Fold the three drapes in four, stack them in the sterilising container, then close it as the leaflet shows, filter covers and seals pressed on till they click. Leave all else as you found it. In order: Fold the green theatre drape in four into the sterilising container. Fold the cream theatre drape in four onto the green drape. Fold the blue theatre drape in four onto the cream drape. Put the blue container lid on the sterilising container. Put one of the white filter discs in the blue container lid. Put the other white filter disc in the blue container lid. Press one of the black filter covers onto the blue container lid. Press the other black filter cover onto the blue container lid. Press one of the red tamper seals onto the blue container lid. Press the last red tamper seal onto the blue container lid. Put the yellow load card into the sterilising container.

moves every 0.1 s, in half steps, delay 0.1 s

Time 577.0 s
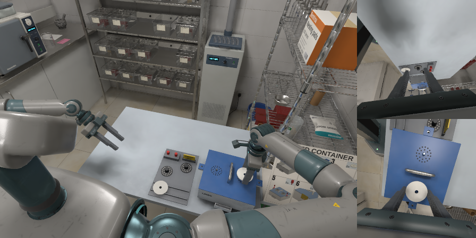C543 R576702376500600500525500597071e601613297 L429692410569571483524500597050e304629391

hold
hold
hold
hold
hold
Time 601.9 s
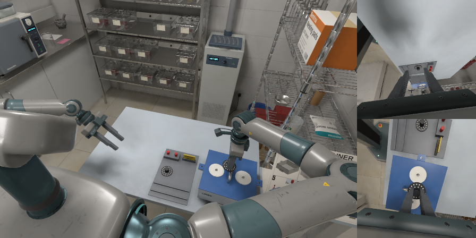C543 R558693382499600500525500597020e598607309 L429692410569570483524500597050e304628391

R596526458
R569534469
R538536482
R513532493
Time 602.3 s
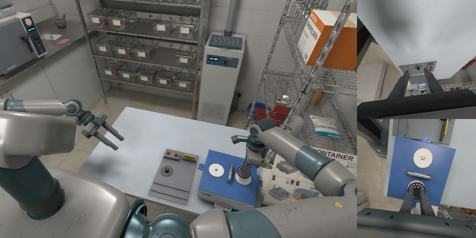C543 R574697376499600500525500597020e600611297 L429692410569571483524500597050e304629391

R502530498
R500522498
hold
hold
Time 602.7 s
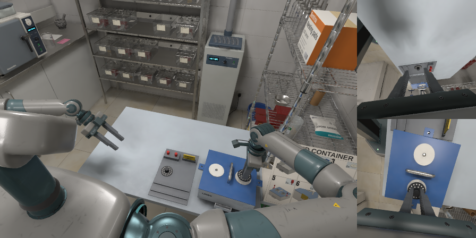C543 R575701375500600500525500597020e601613296 L429692410569571483524500597050e304629391

hold
R498498498
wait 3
R498498498
R496498498
hold
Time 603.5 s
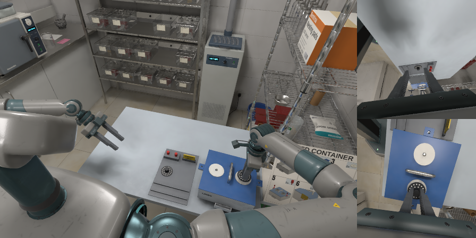C543 R575702375500600500525500597020e601613296 L429692410569571483524500597050e304629391

hold
R498496498
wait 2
R500498498
R500502498
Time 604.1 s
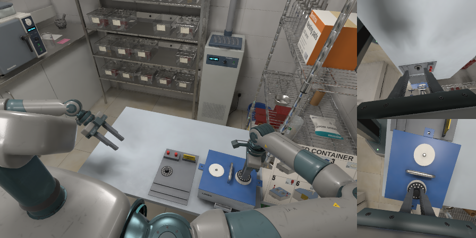C543 R575702375500600500525500597020e601613297 L429692410569571483524500597050e304629391

R500504498
R498506498
R498504498
R498504498
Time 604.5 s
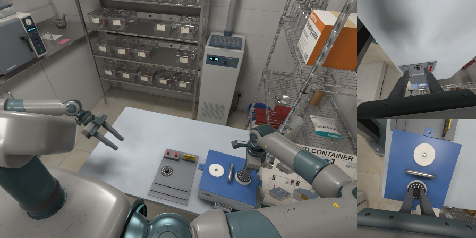C543 R575702375500600500525500597020e601614297 L429692410569571483524500597050e304629391

R500504498
R500506498
R500506500
hold
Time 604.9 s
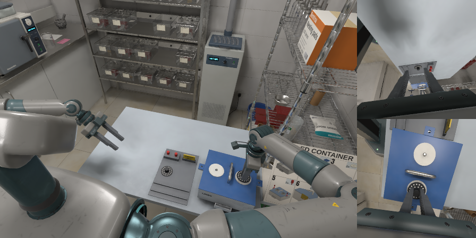C543 R575704375500600500525500597020e601614297 L429692410569571483524500597050e304629391

R498504500
R498504498502500500500
R498506498
R498506498
